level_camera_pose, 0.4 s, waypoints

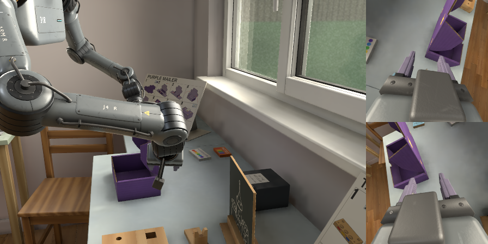R -60 396 887, -10 64 76, 99 7 7, 60. L -149 397 1192, 31 64 -70, -89 -7 -46, 60. Base. Camera 525, 0 29 96, 100 1 0
R485599472490564576599507507060 L463599548531564430411493454060 B500500500

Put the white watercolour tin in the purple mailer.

L495605561522584450411497455072
